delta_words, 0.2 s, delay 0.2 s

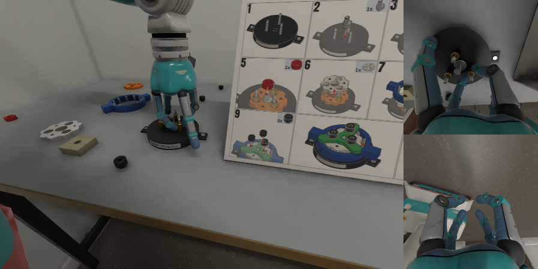R 209 566 -512, -1 100 -1, -87 -1 -49, 30, tips 0 -22 123, 21 0 123, 0 22 123, -21 0 123. L -49 160 273, 1 100 -1, 88 0 48, 6, tips 0 11 123, 76 0 121, 0 -9 123, -80 0 120. Base. Head 34 34. Camera 1017, 0 57 82, 100 0 0

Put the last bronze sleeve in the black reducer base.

R right 0t500500500i500500500m500500501r500500500 L right 0 open 9t500505501i500500500m500495500r499500499 B500500500 E500500
